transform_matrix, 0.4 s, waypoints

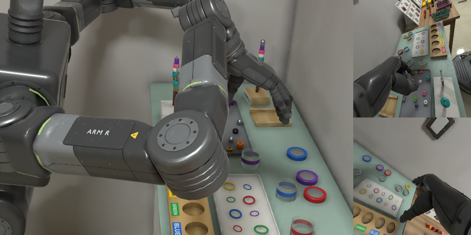R 471 -98 1054, 0 0 -100, 100 0 0, 96, tips 15 -12 123, 21 106 124, 4 106 125, -13 107 122, -28 104 102. L 447 300 918, -16 -8 -98, -46 89 0, 12, tips 15 -28 124, 15 -67 125, 7 -44 74, -10 -40 66, -21 -39 59. Base. Camera 235 -1071 1584, 8 87 -48, 100 -7 4
right matrix: 0.001 1.000 -0.002 0.471 1.000 -0.001 -0.002 -0.098 -0.002 -0.002 -1.000 1.054; gripper: 0.096; thumb: 0.015 -0.012 0.123; index: 0.021 0.106 0.124; middle: 0.004 0.106 0.125; ring: -0.013 0.107 0.122; little: -0.028 0.104 0.102
left matrix: -0.873 -0.462 -0.156 0.447 -0.455 0.887 -0.081 0.300 0.176 0.001 -0.984 0.918; gripper: 0.012; thumb: 0.015 -0.028 0.124; index: 0.015 -0.067 0.125; middle: 0.007 -0.044 0.074; ring: -0.010 -0.040 0.066; little: -0.021 -0.039 0.059
base: 0.000 0.000 0.000

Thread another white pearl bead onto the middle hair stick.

left matrix: -0.970 -0.175 -0.170 0.473 -0.173 0.985 -0.028 0.282 0.172 0.002 -0.985 0.810; gripper: 0.013; thumb: 0.015 -0.027 0.124; index: 0.016 -0.066 0.125; middle: 0.007 -0.044 0.073
